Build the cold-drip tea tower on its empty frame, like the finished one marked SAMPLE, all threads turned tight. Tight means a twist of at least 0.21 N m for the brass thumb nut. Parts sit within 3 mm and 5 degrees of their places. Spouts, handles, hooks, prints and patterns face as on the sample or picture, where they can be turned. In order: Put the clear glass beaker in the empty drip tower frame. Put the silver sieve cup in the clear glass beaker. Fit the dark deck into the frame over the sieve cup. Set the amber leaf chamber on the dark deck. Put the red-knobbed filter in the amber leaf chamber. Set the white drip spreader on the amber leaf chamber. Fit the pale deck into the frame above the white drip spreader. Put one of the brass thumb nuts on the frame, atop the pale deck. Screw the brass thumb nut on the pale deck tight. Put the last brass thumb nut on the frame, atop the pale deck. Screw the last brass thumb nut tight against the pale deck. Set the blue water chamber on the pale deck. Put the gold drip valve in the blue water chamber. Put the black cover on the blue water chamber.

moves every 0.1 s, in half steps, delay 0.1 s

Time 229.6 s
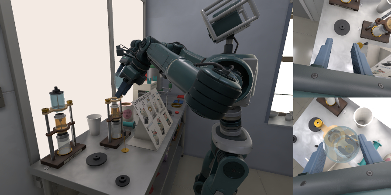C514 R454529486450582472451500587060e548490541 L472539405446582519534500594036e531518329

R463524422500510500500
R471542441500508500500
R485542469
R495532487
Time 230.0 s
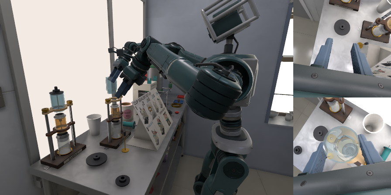C514 R447535471449582475457500590060e540492524 L472539405446582519534500594036e531518329

R499518498
hold
hold
hold
R506498510
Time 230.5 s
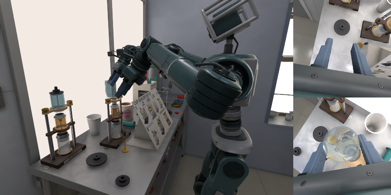C514 R446538470448582475457500590060e538494523 L472539405446582519534500594036e531518329

R512500519
R517506525
R516514524498500501500e512492530
R511516515
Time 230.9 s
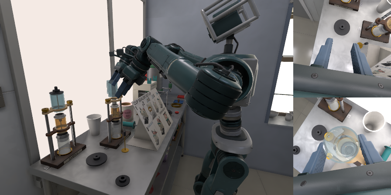C514 R448539474448582475457500590060e540493527 L472539405446582519534500594036e531518329

R504514505
R502514499
R502512499
R500512500
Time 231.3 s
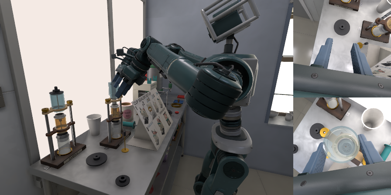C514 R450542475448581475457501590060e541493530 L472539405446582519534500594036e531518329

R500514500
R500518500
R500518500
R501512502
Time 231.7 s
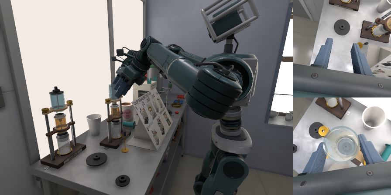C514 R450546475448582475457501590060e541495530 L472539405446582519534500594036e531518329

R503508501
hold
hold
hold
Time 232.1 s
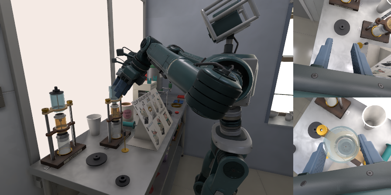C514 R450547475448581475457501591060e541495531 L472539405446582519534500594036e531518329

R500500500499500498490 L499510509
R500502500500500500510 L498522520499504498500
R500502500502500499509 L496542538498514496500
R500498500 L495560554497522497500
